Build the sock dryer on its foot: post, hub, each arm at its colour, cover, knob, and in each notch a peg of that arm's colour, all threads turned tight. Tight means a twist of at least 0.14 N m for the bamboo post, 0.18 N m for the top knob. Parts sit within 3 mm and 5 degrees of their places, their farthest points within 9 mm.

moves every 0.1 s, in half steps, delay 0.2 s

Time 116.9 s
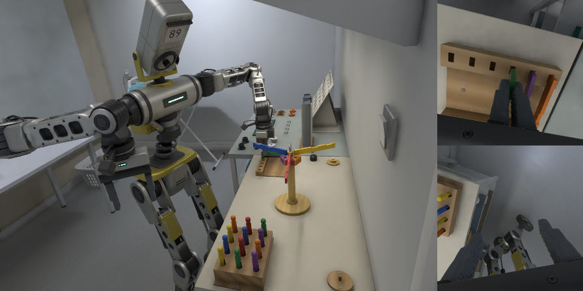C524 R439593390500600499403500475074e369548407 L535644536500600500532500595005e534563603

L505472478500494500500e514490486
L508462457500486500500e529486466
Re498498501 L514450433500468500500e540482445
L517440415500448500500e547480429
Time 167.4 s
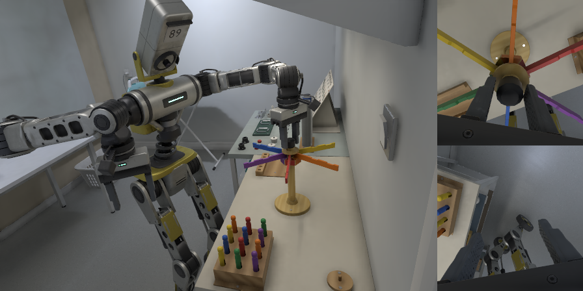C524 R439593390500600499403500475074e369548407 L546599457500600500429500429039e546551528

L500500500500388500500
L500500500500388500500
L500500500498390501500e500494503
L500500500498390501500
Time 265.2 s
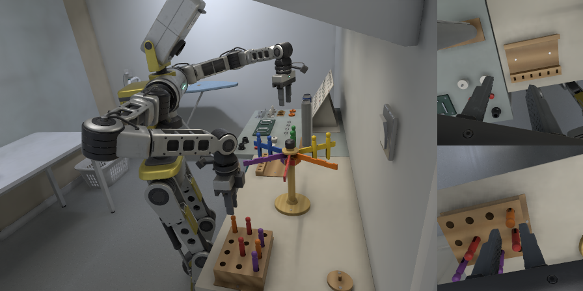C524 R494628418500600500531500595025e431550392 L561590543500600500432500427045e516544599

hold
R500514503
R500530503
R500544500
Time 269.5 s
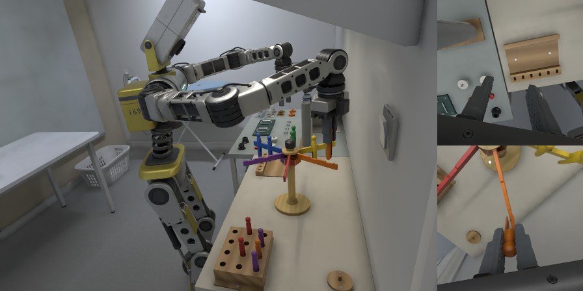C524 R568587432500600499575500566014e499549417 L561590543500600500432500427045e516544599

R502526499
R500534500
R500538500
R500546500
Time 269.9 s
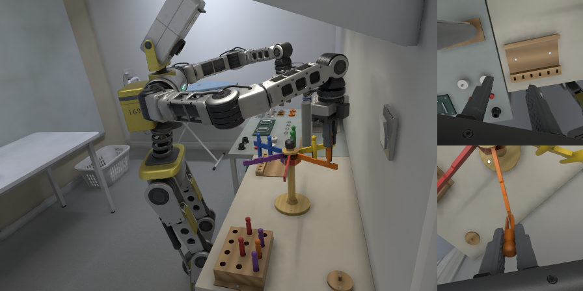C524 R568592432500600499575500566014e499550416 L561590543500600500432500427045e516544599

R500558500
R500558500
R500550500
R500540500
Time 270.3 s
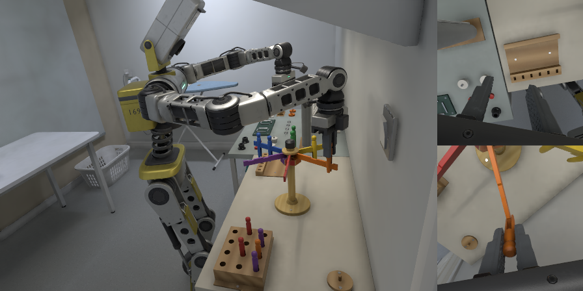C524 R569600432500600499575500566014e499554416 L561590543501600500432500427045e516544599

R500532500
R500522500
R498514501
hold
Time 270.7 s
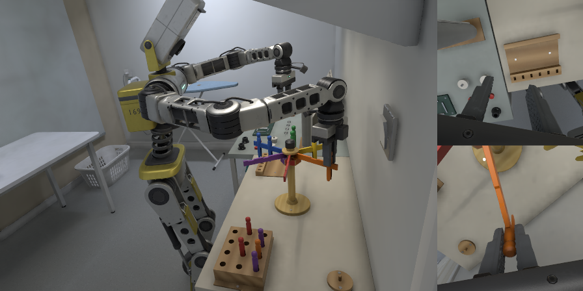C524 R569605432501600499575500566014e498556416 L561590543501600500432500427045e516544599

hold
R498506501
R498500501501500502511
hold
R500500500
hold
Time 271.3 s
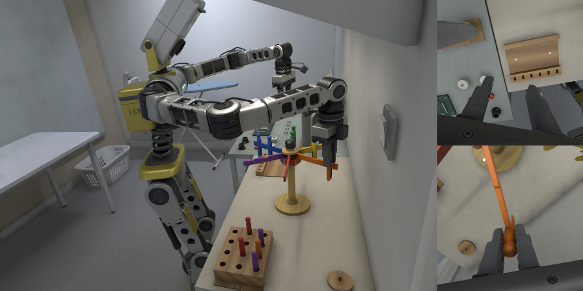C524 R569605432500600500575500566025e498556416 L561590543500600500432500427045e516544599

R500498500
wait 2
R500486500
R500470500
R500454500
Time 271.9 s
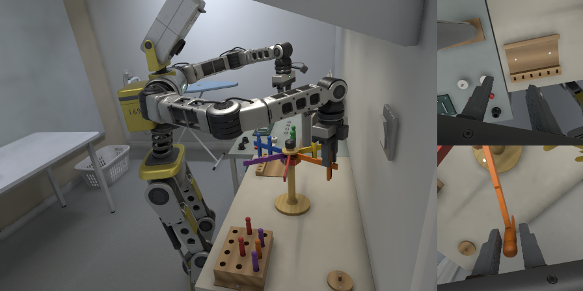C524 R569605432500600500575500566025e498556416 L561590543500600500432500427045e516544599

R500446500
R493458495
R484474490500502500500
R464482476500514500500
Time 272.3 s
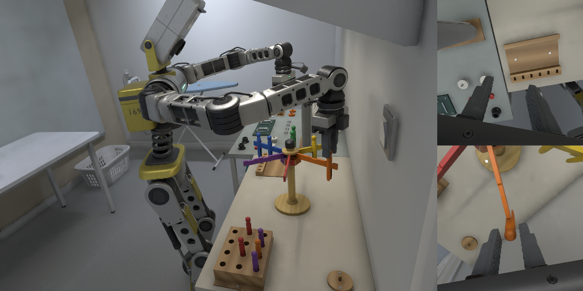C524 R568595432500600500575500566025e499552416 L561590543500600500432500427045e516544599

R444484461500530500500
R430490451500554500500
R425494448500576500500
R424498447500586500500
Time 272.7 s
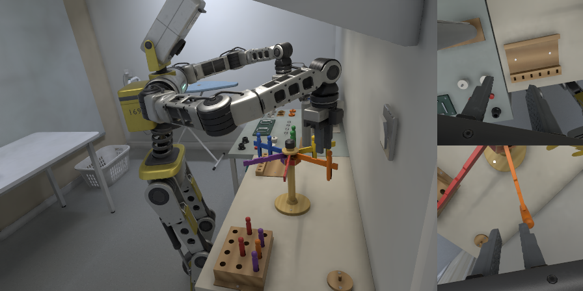C524 R559591425501600500585500553025e489552406 L561590543500600500432500427045e516544599

R425502448501590502500
R426508450501590502500
R426512450500590500500
R428518451500590500500
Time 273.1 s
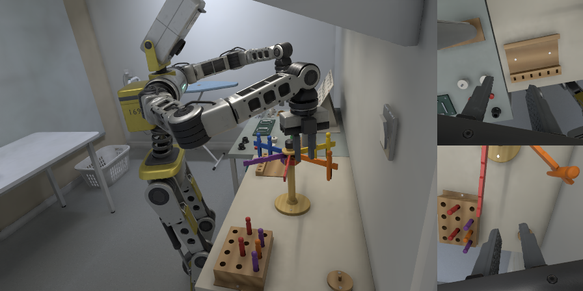C524 R543591414500600500600500491025e472553397 L561590543500600500432500427045e516544599

R429524453500590500500
R432534453500590500500
R433542455501590502500
R438550458501590502500
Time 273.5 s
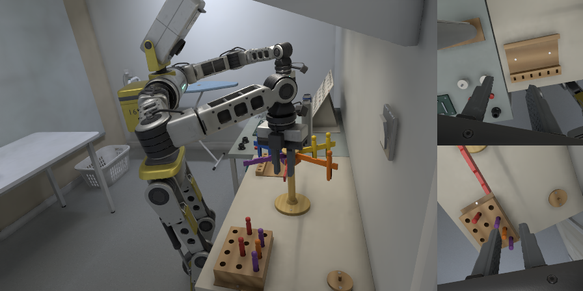C524 R527595403501600499572499431025e454553392 L561590543500600500432500427045e516544599

R445558463500590500500
R455570468500588500500e452496499
R462580474500584500500e467500499
R475586482500566500500e484502500
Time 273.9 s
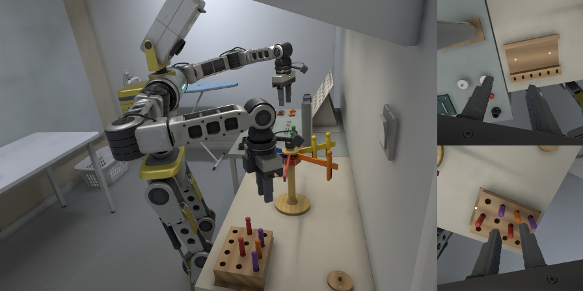C524 R514607395500600500513500401025e441551391 L561590543500600500432500427045e516544599

R485584489499544498500e499502498
R493564495500522500500e507504499
R499540498500506500500e509504498
R500520500e506502498
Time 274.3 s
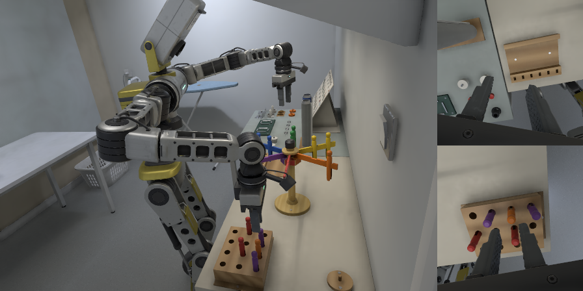C524 R509625391500600500470500405025e440552391 L561590543500600500432500427045e516544599

Re502500499
hold
hold
R500512500
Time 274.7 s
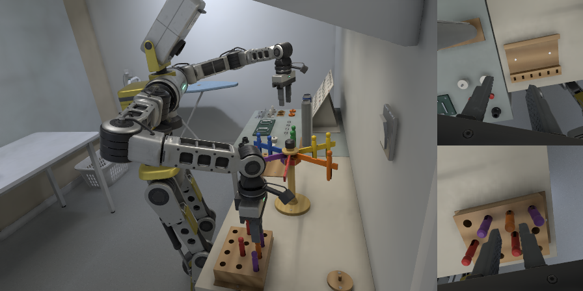C524 R509629391500600500469500405025e440552391 L561590543500600500432500427045e516544599

R498528501
R498544501
R500552500
R500548500
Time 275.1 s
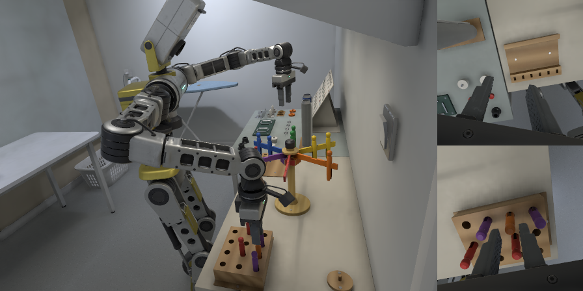C524 R509633391500600500469500405025e442553391 L561590543500600500432500427045e516544599

R500536500
R500518500
hold
R500500500
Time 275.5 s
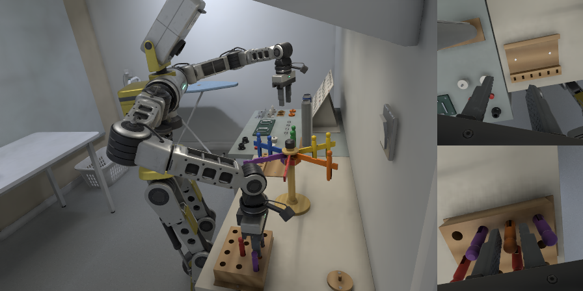C524 R509642391500600500469500405025e445554391 L561590543500600500432500427045e516544599

R500500500500500500475
hold
hold
hold
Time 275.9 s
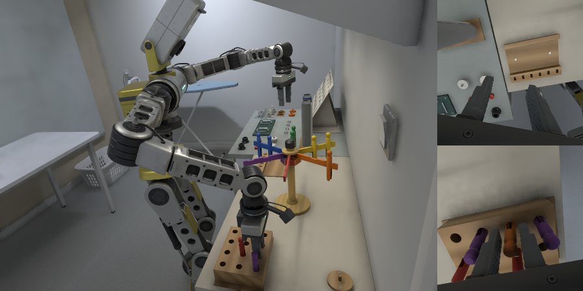C524 R509642391500600500469500405014e445554391 L561590543500600500432500427045e516544599

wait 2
R500486500
R500470500
R500446500
R501426502
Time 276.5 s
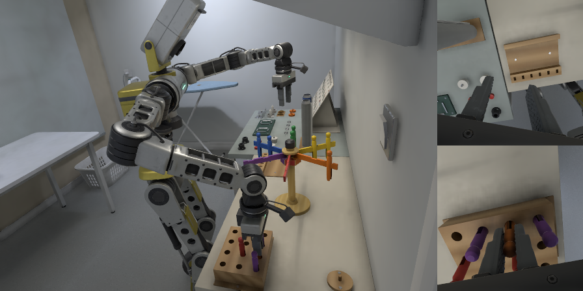C524 R509639391500600500469500405014e444554391 L561590543500600500432500427045e516544599

R503412503500502500500
R506404508500504500500
R516396516500510500500
R528392526501516502500
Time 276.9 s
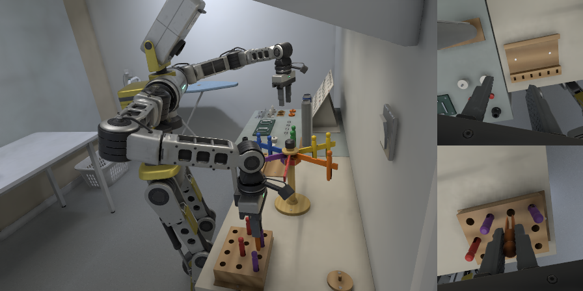C524 R510621392501600500468500405014e439551391 L561590543500600500432500427045e516544599

R543398542501520502500
R555408553498522501500
R566422562498524501500
R572434570500524500500e595500514 Le498500501
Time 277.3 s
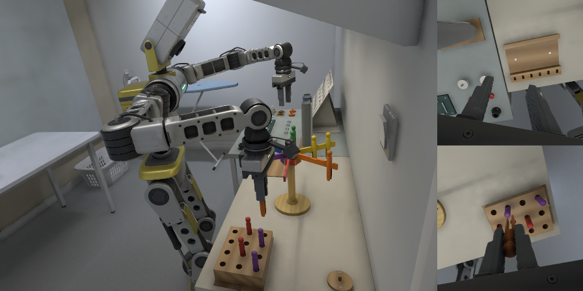C524 R518599400500600500455500411014e447552391 L561590543500600500432500427045e516544599

R580448576500524500500e603494523
R583458579500524500500e604490533
R585470583500524500500
R585478583500524497500
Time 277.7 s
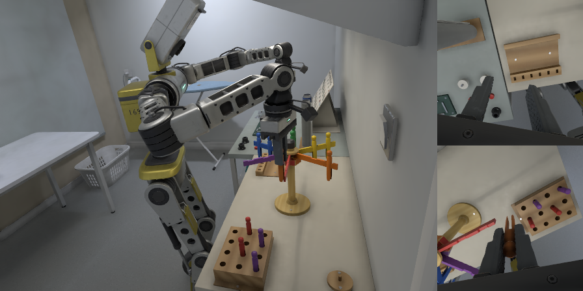C524 R535586416499600500439499420014e469551395 L561590543501600500432500427045e516544599

R585488583500522497500
R581498581500518500500
R568508568500512500500
R552514550
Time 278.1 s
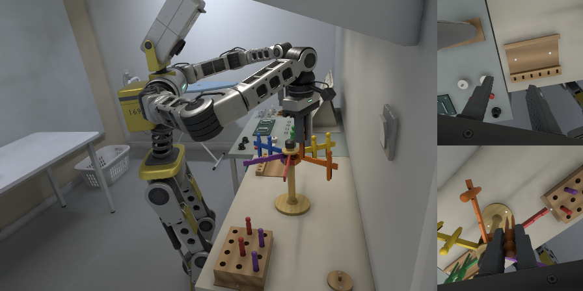C524 R553583434499600500427499431014e490550407 L561590543501600500432500427045e516544599

R529520525500502497500
R511520509
R501514502
hold
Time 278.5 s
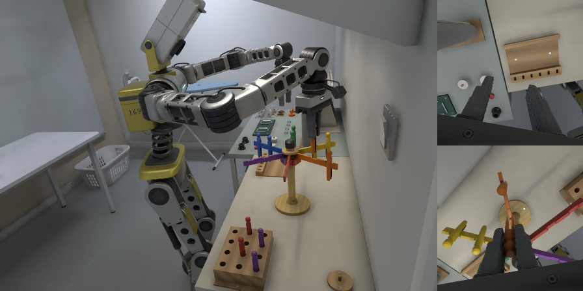C524 R560587441500600500425500434014e496551413 L561590543500600500432500427045e516544599

hold
hold
R500510500
R500522500
R500532500
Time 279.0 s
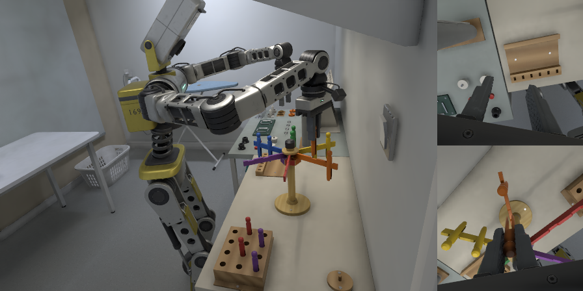C524 R560588441500600500425500433014e496551413 L561590543500600500432500427045e516544599

R499538498
R500546500500498500500
R500556500
R500556500
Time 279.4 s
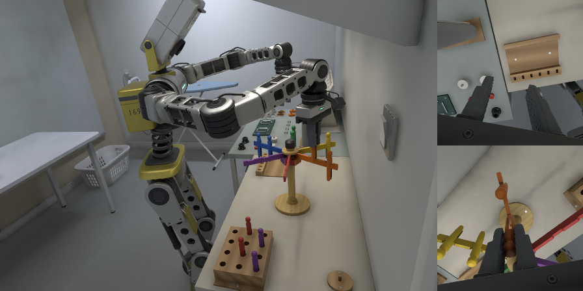C524 R560595441501600499426500433014e495554412 L561590543501600500432500427045e516544599

R498548501
R498540501
R498532501
R498522501
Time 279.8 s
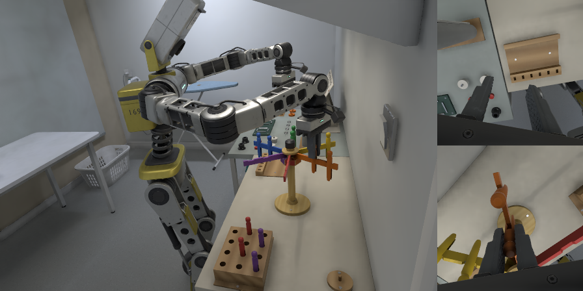C524 R561604441501600499426500433014e495558412 L561590543501600500432500427045e516544599

hold
hold
R498518501
R498520501
R498522501
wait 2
R498516501
R498510501
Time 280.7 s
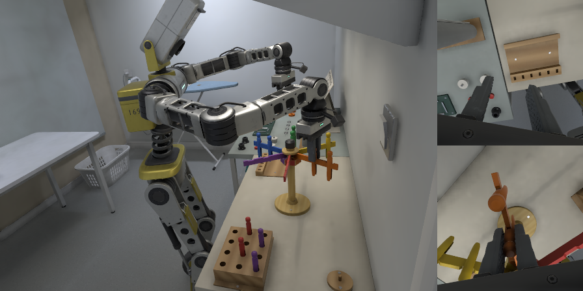C524 R561605441501600500426501433014e495558412 L561590543501600500432500427045e516544599

R498504501
R498500501500500503511
hold
hold
hold
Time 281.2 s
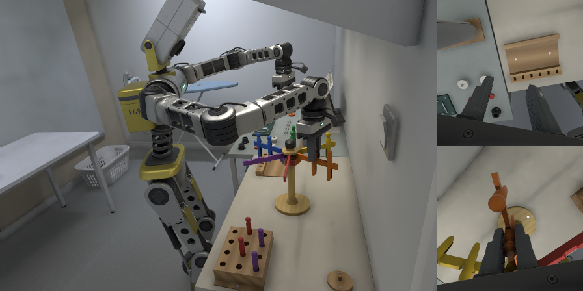C524 R560605441500600499426500433025e495558412 L561590543500600500432500427045e516544599

R500498500
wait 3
R500486500
R500470500
R500452500
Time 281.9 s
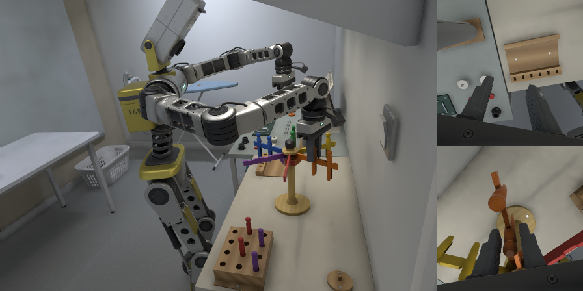C524 R560605441500600499426499433025e495558412 L561590543500600500432500427045e516544599

R499444498
R491454489
R479472478500498500500
R457486452500494500500
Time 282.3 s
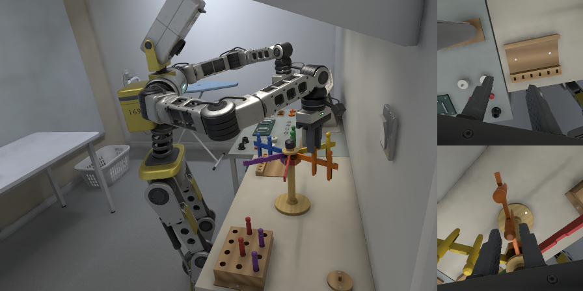C524 R560594441500600499426500433025e495554412 L561590543500600500432500427045e516544599

R439494431500490500500
R424502415501484502500
R417510411501480502500
R414516407500478500500
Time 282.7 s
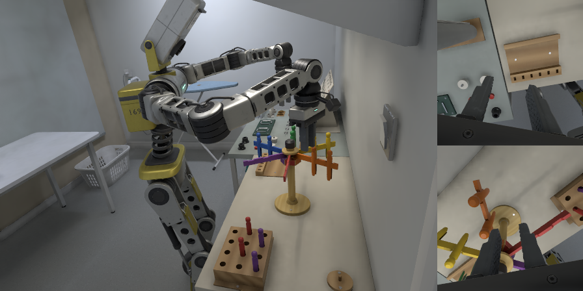C524 R550591429500600499430500429025e482554402 L561590543500600500432500427045e516544599

R417522408500476500500
R418530409501476502500
R420536411501476502500
R421546412498476501500
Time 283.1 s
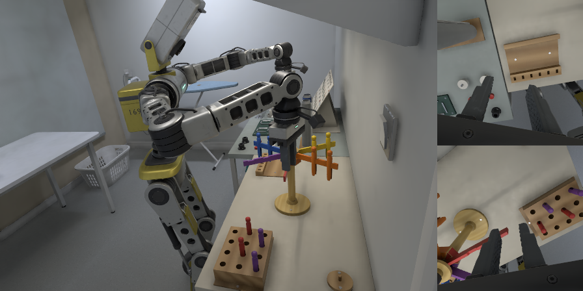C524 R531595409501600500443500418025e459553393 L561590543500600500432500427045e516544599

R422554417498476501500
R430568423500476500500
R441582432500478500500e443494501
R456590451500484500500e470502499
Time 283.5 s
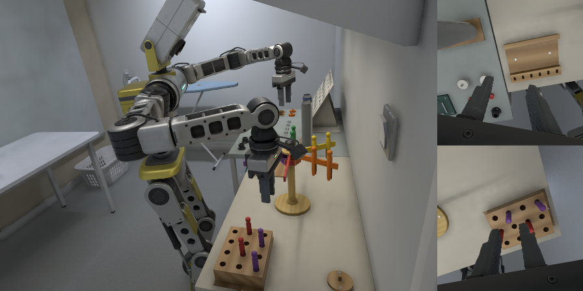C524 R514606391500600500459500409025e441551391 L561590543500600500432500427045e516544599

R471586469500490500500
R487566485
R495544497
R500520500
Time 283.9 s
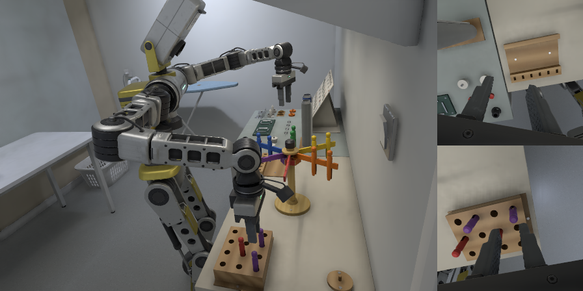C524 R506625381500600500469500405025e437551391 L561590543500600500432500427045e516544599

hold
hold
hold
R501514502
R501530502500498500500
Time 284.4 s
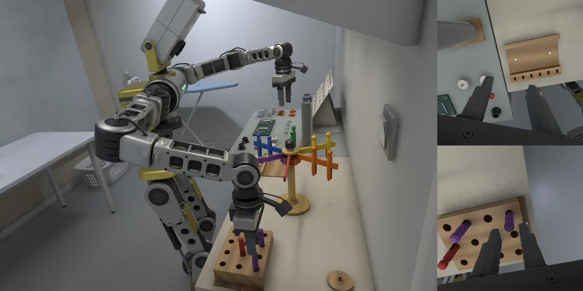C524 R506629381500600500469500405025e438551391 L561590543500600500432500427045e516544599

R501544502
R500550500
R500546500
R500536500
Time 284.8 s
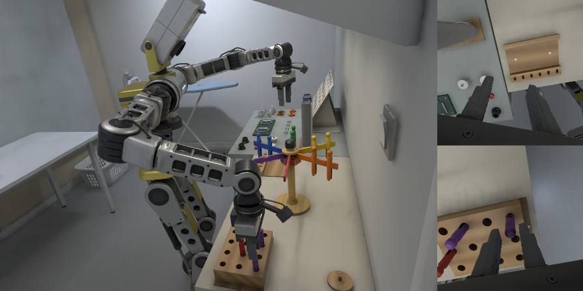C524 R506636381500600500469500405025e441553391 L561590543500600500432500427045e516544599

R500520500
hold
hold
R500498500500500500475
